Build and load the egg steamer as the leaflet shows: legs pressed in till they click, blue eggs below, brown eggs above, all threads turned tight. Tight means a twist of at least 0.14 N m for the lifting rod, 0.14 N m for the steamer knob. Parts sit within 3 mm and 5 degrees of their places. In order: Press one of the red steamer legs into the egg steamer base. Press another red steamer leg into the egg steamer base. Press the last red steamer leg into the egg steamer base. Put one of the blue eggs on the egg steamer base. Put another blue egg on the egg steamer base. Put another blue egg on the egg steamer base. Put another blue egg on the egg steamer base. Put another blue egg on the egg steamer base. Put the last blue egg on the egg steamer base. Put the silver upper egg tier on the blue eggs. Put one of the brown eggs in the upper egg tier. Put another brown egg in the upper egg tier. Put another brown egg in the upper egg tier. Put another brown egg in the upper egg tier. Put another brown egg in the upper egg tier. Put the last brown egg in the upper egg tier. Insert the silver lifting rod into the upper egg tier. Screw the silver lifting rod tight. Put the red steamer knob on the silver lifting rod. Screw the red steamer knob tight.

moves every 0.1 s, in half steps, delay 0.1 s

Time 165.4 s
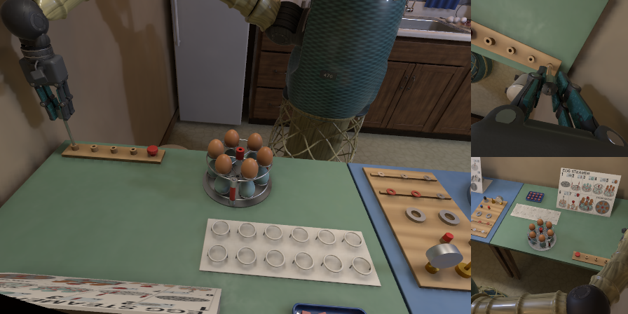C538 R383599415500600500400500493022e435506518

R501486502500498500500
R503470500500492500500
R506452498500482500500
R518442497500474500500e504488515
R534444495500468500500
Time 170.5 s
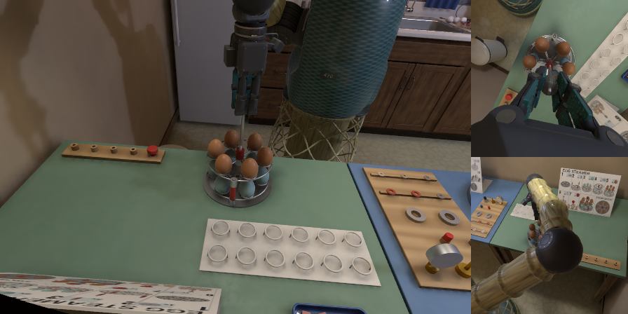C538 R508574390501600500522500403021e458481494

hold
R503506500
R503514500
R500518500e495510494
R500516500e494510495
R501510502
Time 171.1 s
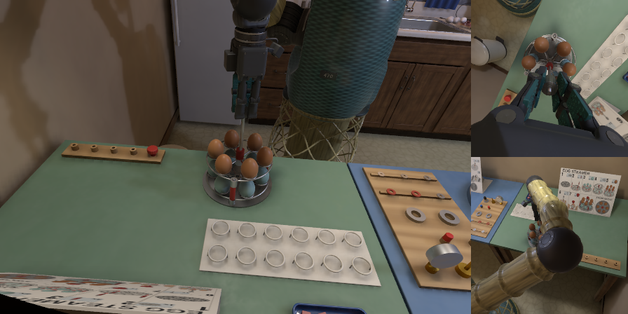C538 R509577390501600500522500403021e457482493

hold
hold
hold
R500508500
R500518500
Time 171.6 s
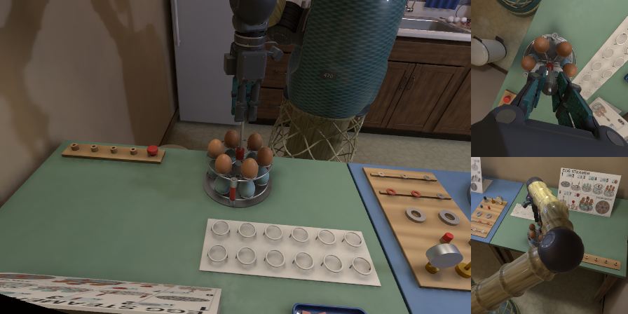C538 R509578390501600500522500403021e457483493

R502534499
R502550499
R500556500e494520482
R500554500e492522483
R500542500e495518484
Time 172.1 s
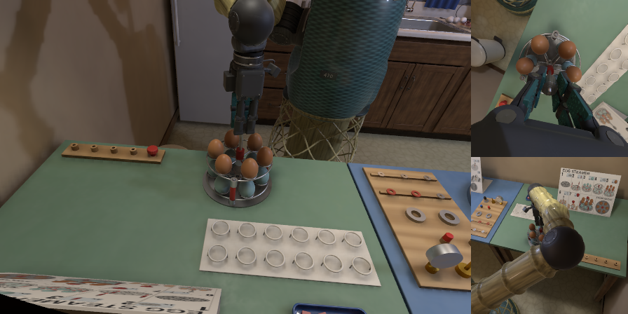C538 R509589390501600500522500403021e456486489

R503530500
R501522502
R501516502
R500508500
hold
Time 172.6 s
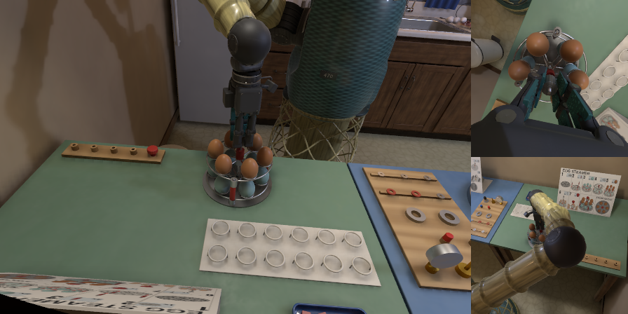C538 R509597390501600500522500403021e456489486

hold
hold
R500504500
R500510500
R500512500
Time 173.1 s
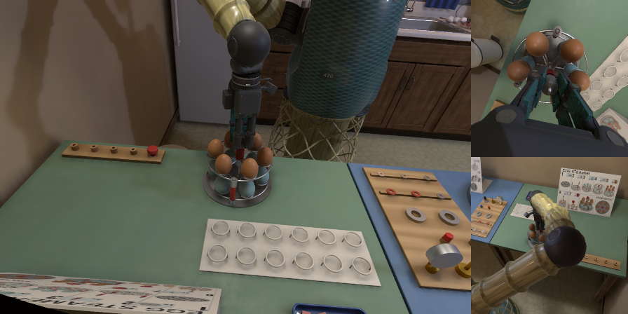C538 R508598390501600500522500403021e455489486

R502510499
hold
hold
R501502502
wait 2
R500502500500526500500
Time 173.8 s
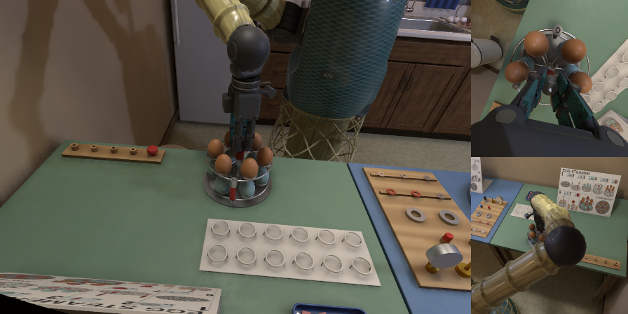C538 R508600390501600500522500403021e456490485

R500502500500556500500e516482495
R503502500500580500500
R503502500501596502500e537460492
R503504500501604502500
R500504500501604502500
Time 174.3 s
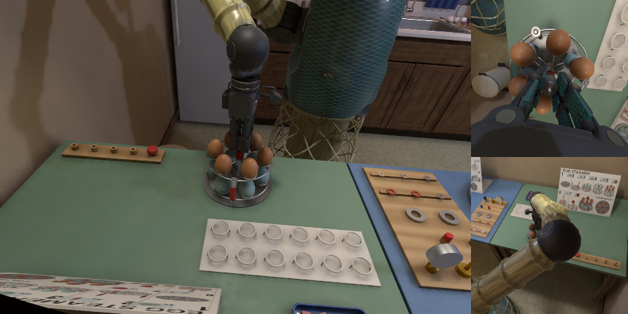C538 R508600390501600500467500406021e461483484

R500504500501604502500e555452486
R500504500501604502500
R500504500501604502500
R501504502501604502500e571454482
R500504500503604500500
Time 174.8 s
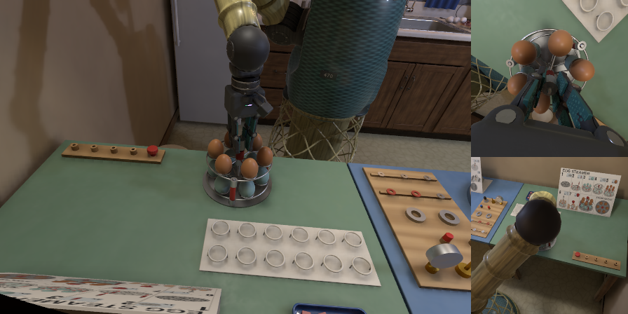C538 R509600390501600499403501475021e476470481

R500504500503606500500
R501504502502606503500e588458474
R501504502502604503500
R500504500501604502500
R500504500503604500500
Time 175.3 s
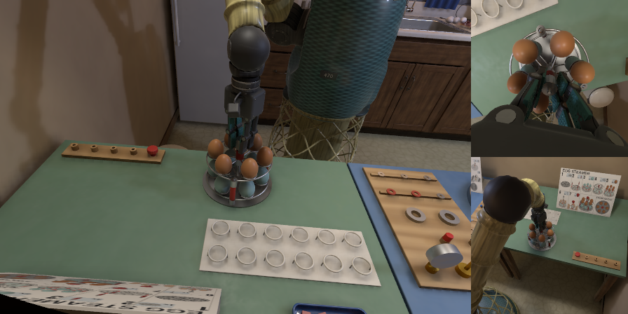C538 R509600390501600499426501568022e496459477

R500504500504604502500e593478470
R501504502504604502500
R501504502504604502500
R501504502504604502500e592492469
R501504502504604502500
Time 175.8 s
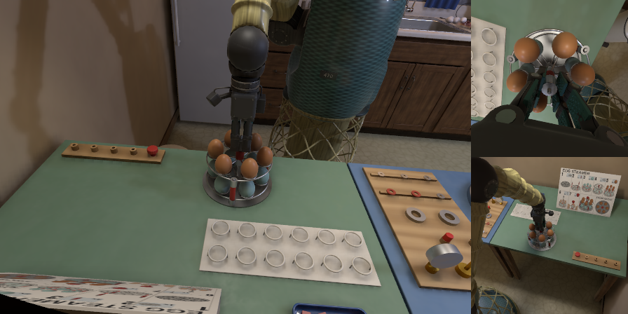C538 R509600390501600499516501599022e520453471

R501504502503604500500
R501504502501604502500e590506470
R501504502501602502500
R500504500501586502500
R501504502503566500500
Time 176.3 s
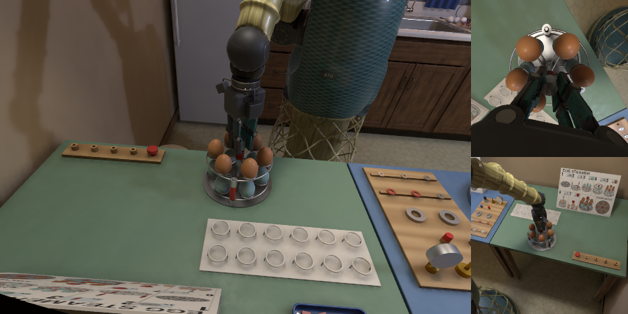C538 R509600390501600499591499541021e543453464

R501504502501538502500
hold
hold
R500500500500500500500
hold
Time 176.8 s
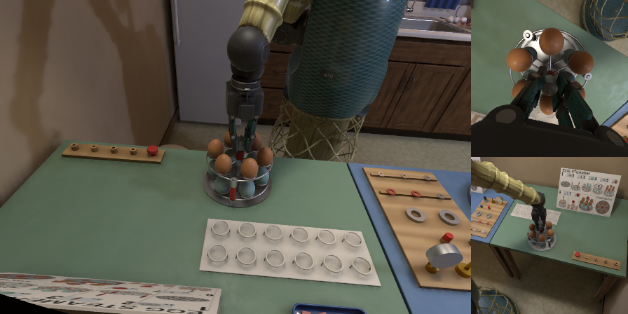C538 R509600390501600499599499510021e551455461

hold
hold
R500500500500498500511
hold
R500500500500500500500
hold
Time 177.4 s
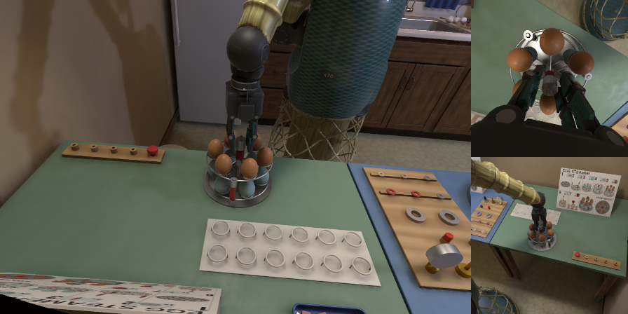C538 R508600390501600499599499511033e551455461

R500500500500498500500
R501502502501478502500
R501504502501454502500
R500502500500428500500
R500500500500408500500e422490523
R500500500500400500500
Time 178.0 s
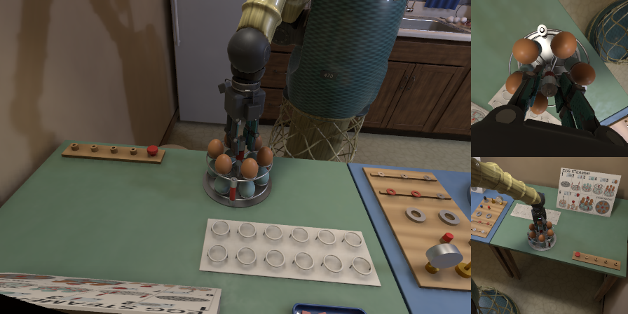C538 R508601390500600500586500550033e544454463

R500500500500398500500
R502500499500398500500e416502525
R503500500500398500500
R501500502500400500500
R500498500500400500500e411514524
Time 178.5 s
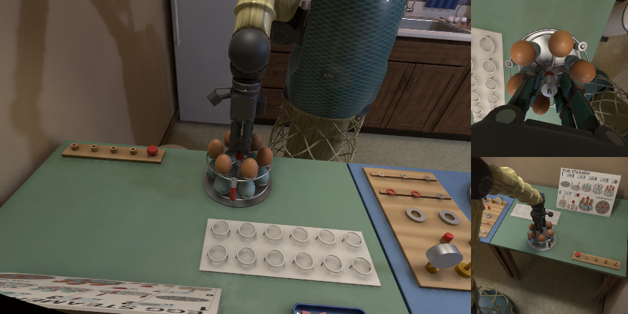C538 R509601390500600500507500600033e522453469

R502498499502400499500
R500500500500400497500
R500502500499398498500
R500500500500398500500e416530521
R502498499500398500500
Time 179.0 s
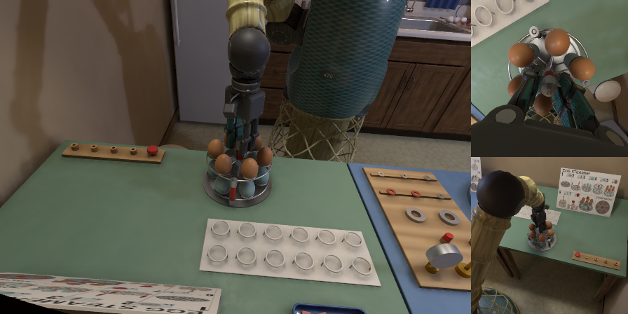C538 R509601390500600500422500562033e499459476

R500500500500400500500
R501500502500414500500e433538518
R503500500499432498500
R502500499499458498500
hold
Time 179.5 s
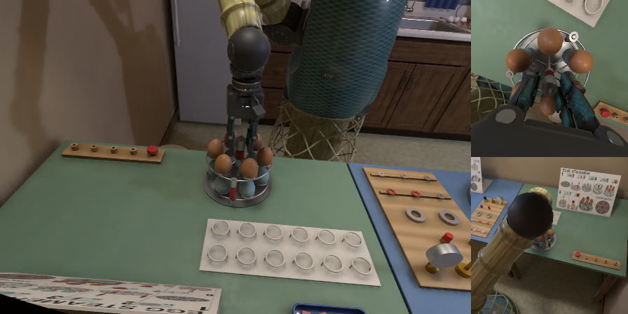C538 R508601390501600500401501489033e480468480

hold
R500498500500500500484
hold
R500500500
hold
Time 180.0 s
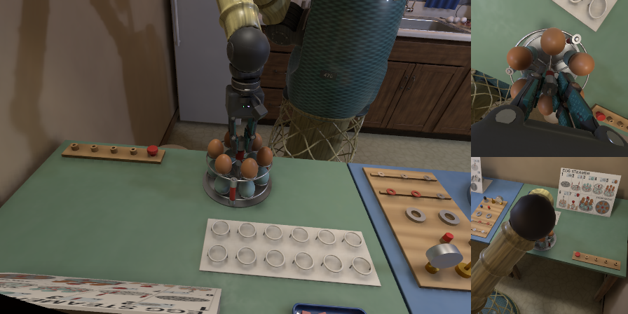C538 R508601390501600500401501485022e478469481

hold
R500500500500502500494
hold
hold
R500500500501526502500
R500500500501556502500
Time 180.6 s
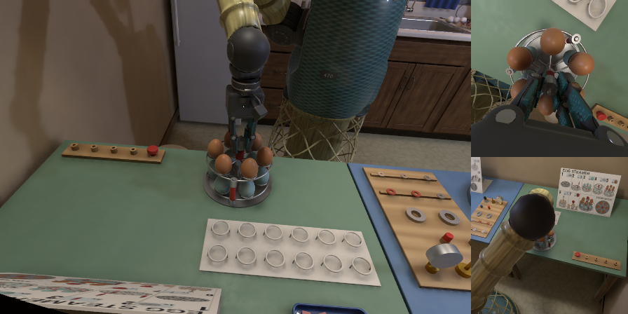C538 R508601390501600500401501486022e478469481

R503500500501580502500e556466485
R501502502501596502500
R500502500501602502500
R501502502501604502500
R501502502501606502500e592468476
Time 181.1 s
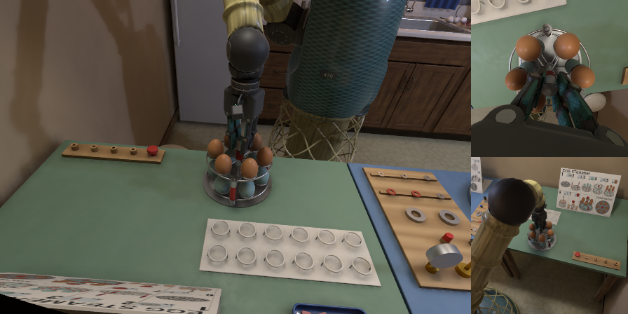C538 R509601390501600500418501558022e494460477

R500502500501606502500
R500502500502604503500e590480473
R501502502504604502500
R501502502503604500500
R501502502501604502500
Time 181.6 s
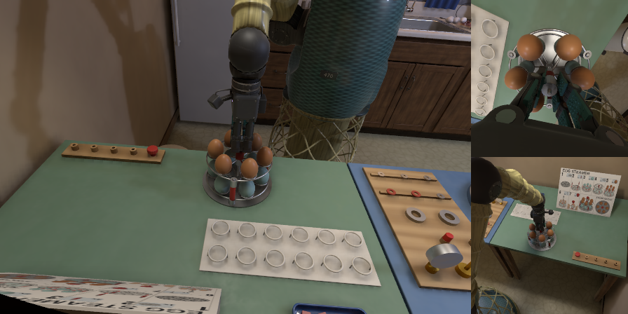C538 R509601390500600500504500600022e517454471

R501502502501604502500e590498473
R501502502501602502500
R500502500501586502500
R501502502501566502500
R501502502501538502500
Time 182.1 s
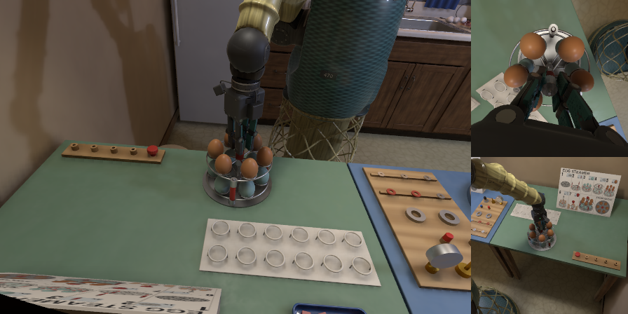C538 R509601390501600500583500556022e540453464

hold
hold
R500500500500498500511
hold
hold
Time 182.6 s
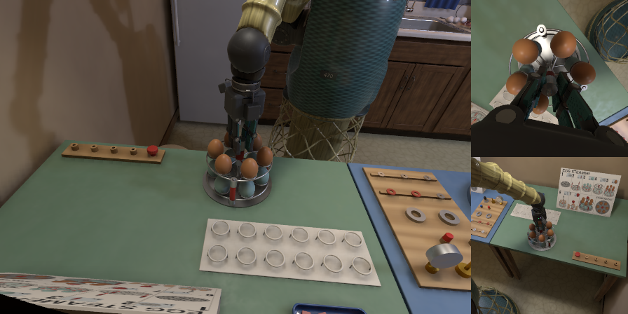C538 R509601390500600500591500541025e544454463

R501500502
R501500502500496500500
R500500500500476500500
R500500500500450500500e455496514
R500500500500428500500
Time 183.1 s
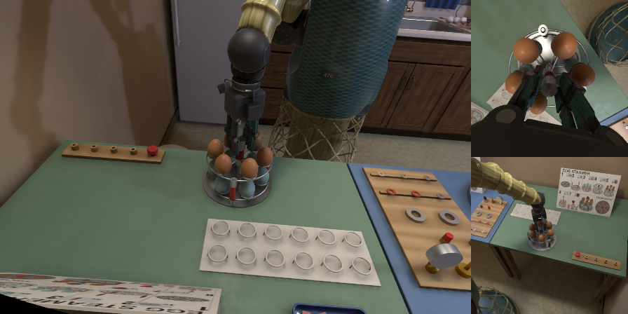C538 R509601390500600500588500548033e543454463

R500500500500412500500
R502500499500404500500e418500524
R500500500500404500500
R498500501500404500500
R501498502500404500500
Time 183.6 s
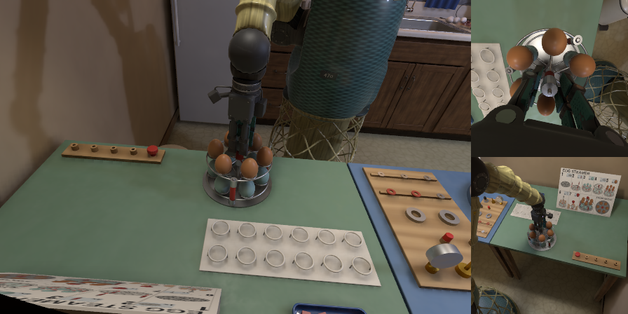C538 R508601390500600500525500597033e523453469

R503498500500406500500e414516522
R502500499502406499500
R499502498500404497500
R500500500499404498500
R501498502500404500500
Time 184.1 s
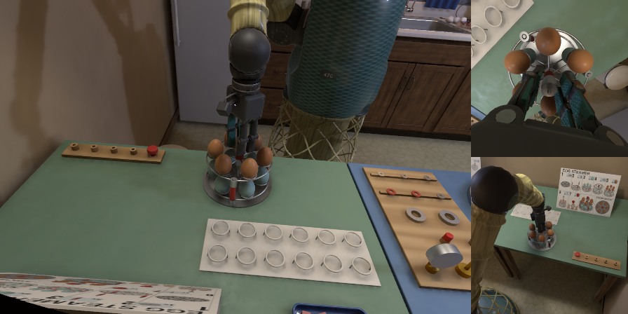C538 R509601390500600500439500579033e501458475

R501500502500404500500e423536518
R502500499500404500500
R500500500500408500500
R500500500500422500500e438538514
R502500499499440498500
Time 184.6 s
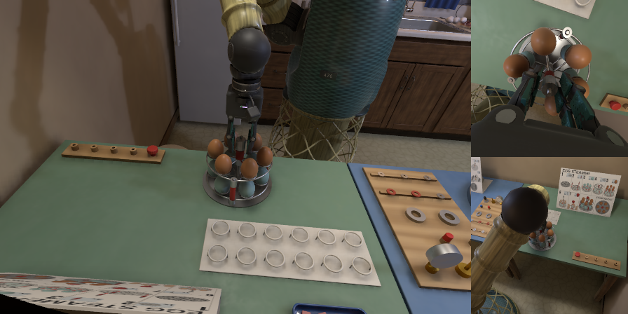C538 R508601390500600500400500500033e482467479

R500500500499466498500
hold
hold
R502500499500500500483
hold
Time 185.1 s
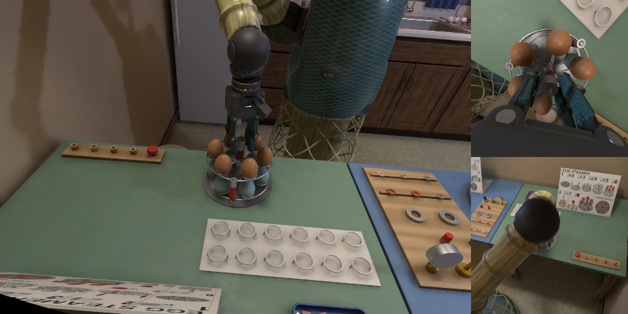C538 R509601390500600500404500472033e475471481

hold
hold
hold
R500500500500500500493
R500500500500500500504
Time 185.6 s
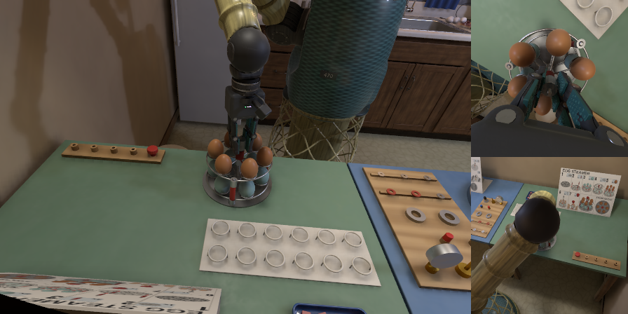C538 R509601390501600500404500472022e475471481

hold
hold
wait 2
R501500502501528502500
R501500502501556502500
R503500500501580502500
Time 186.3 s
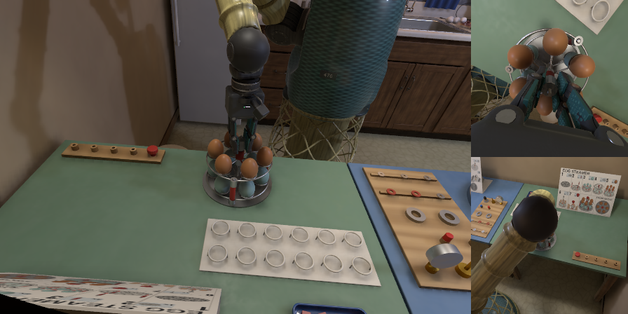C538 R509601390501600500401501485022e477470481

R501500502501596502500e570462483
R501500502501604502500
R501500502501606502500
R501500502501606502500e589464476
R501500502502604503500
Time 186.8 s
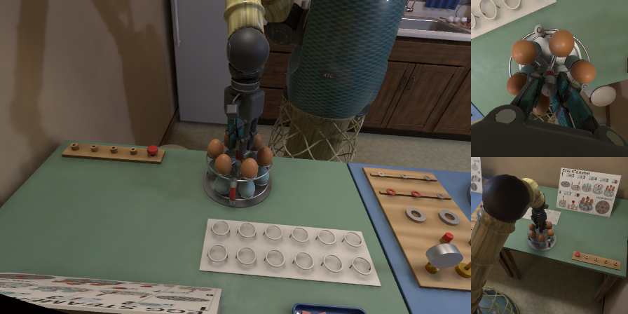C538 R509601390501600499429501570022e495460477

R501500502501604502500
R501500502501604502500e588482474
R500500500503606500500
R500500500503606500500
R501500502501604502500e590494473
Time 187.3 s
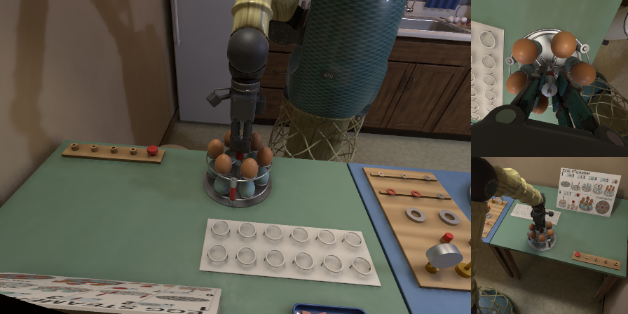C538 R509601390501600500530500596022e523453469

R501500502501600502500
R500500500501586502500
R500500500501566502500
R501500502501538502500
hold
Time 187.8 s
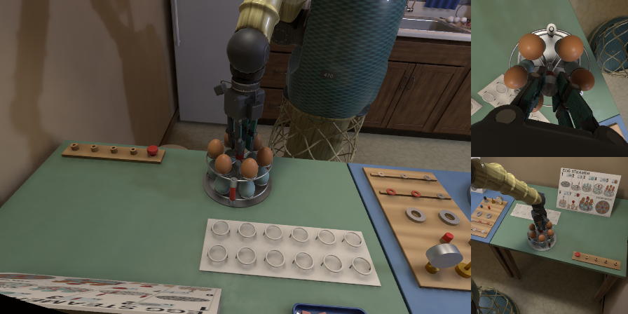C538 R509601390501600500583500555022e539453464

hold
R500500500500498500511
hold
hold
hold
